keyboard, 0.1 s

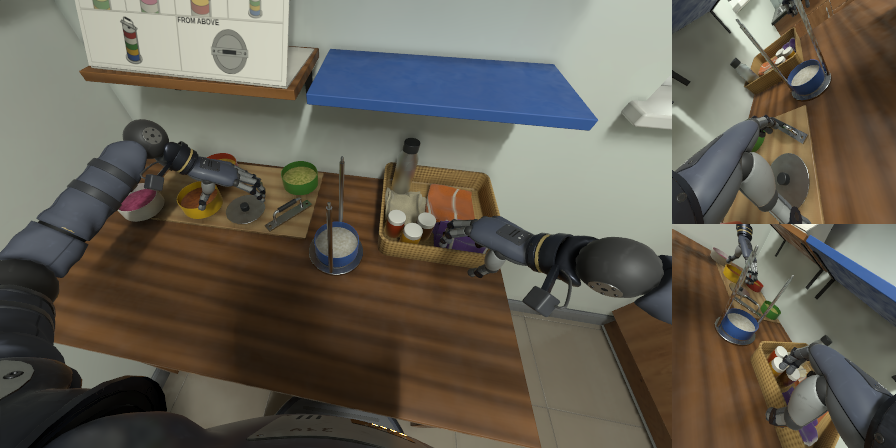R 247 449 270, -14 97 20, -54 -24 80, 59, tips 15 10 125, 24 84 126, 7 84 126, -10 40 66, -21 39 60. L -261 495 451, 1 100 0, -98 1 -21, 96, tips 15 27 114, 21 -120 114, 4 -121 116, -12 -121 112, -28 -118 91. Base. Head 8 52. Camera 597, 0 79 62, 100 0 0

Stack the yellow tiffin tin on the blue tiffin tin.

L> a14 w7 q2
